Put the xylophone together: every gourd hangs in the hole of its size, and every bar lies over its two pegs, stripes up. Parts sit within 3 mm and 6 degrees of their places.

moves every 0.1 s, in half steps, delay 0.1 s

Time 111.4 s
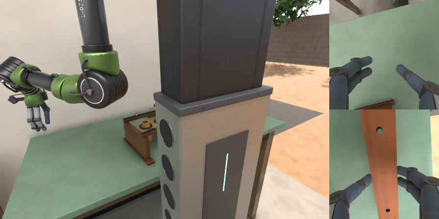C522 R605598515511597522592482536040t500472645i512529646m488529646e569527435 L376577411500600500482500598044t500531646i512470647m488470647e461530366

R449356512527498487500
R422358520522498490500
R390378524516496496500
R362406523511496499500
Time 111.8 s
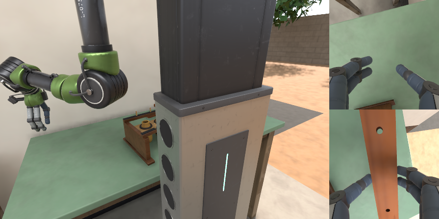C522 R599580517517592535590471533040t500472645i512529646m488529646e564529428 L376577411500600500482500598044t500531646i512470647m488470647e461530366

R342434516506494503500
R330454506501494506500
R327470492497494506500
R325480480493494508500
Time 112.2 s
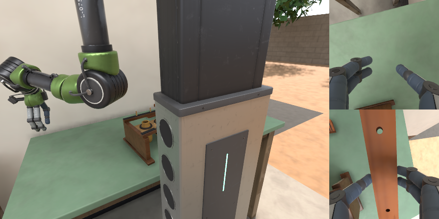C522 R573567520516591539589470534040t500472645i512529646m488529646e559530422 L376577411500600500482500598044t500531646i512470647m488470647e461530366

R328488464490494510500
R330492452485494510500
R335494435482492510500
R340494423479492507500
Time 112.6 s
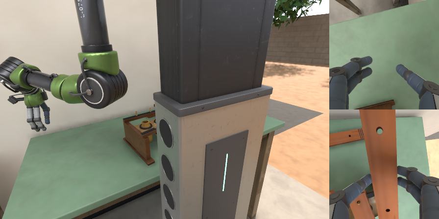C522 R550565516512593535589474538040t500472645i512529646m488529646e557530420 L376577411500600500482500598044t500531646i512470647m488470647e461530366

R347494408476492506500
R353494398475492504500
R364494385474492503500
R373494376473492501500
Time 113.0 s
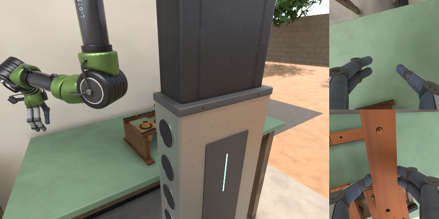C522 R523564502508597523588482545040t500472645i512529646m488529646e557530416 L376577411500600500482500598044t500531646i512470647m488470647e461530366

R385492365475492500500
R396492356477492499500
R411492346480492502500
R425494338484492504500
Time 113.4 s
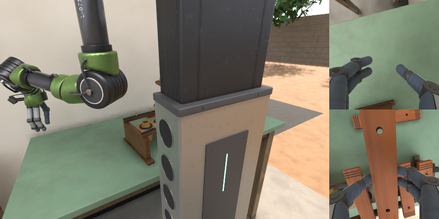C522 R505563481508599512586487550040t500472645i512529646m488529646e559530412 L376577411500600500482500598044t500531646i512470647m488470647e461530366

R440498332486490508500
R454506329488490511500
R469528339486490512500
R483550357488492511500
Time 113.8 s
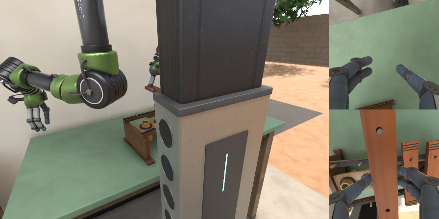C522 R495563459505600506584493554040t500472645i512529646m488529646e566529407 L376577411500600500482500598044t500531646i512470647m488470647e461530366

R493568399490494508500
R500574441
R502558474
hold
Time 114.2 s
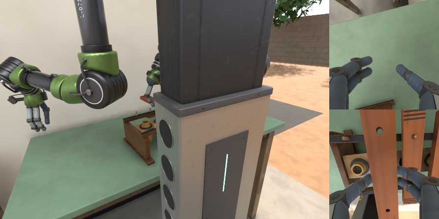C522 R493571440501600501582499558040t500472645i512529646m488529646e577527402 L376577411500600500482500598044t500531646i512470647m488470647e461530366

hold
hold
hold
hold
